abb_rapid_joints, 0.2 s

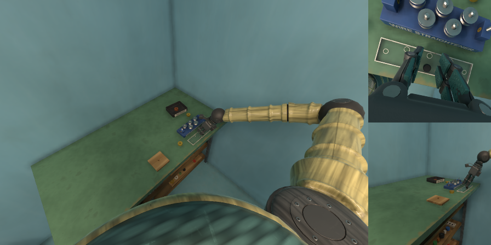R joints 74 70 76 108 63 41 26, 700 -403 49, 39 17 -91, 39 -92 -1, 36. Torso joints 846. Base. Camera 125 -32 844, 63 -26 -73, -37 -93 0
MoveAbsJ [74.0,70.4,75.6,107.9,62.8,40.7,26.5], vmax, fine, tool0;
g_MoveTo 36.2;
Set_torso [846.2];
Set_base [0.0,0.0,0.0];

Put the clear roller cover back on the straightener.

MoveAbsJ [71.8,69.8,76.8,107.1,61.8,40.1,26.8], vmax, fine, tool0;
